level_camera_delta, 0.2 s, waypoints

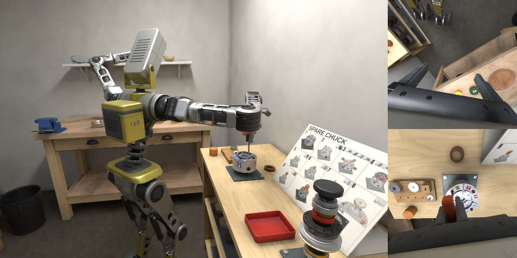R 269 344 950, -2 100 -2, 33 -1 -95, 15. L -319 98 1386, 0 100 0, -78 0 62, 110. Base. Camera 509, -1 28 96, 100 3 0

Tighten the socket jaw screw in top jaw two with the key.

R499502499501536499485 L500500500 B500500500
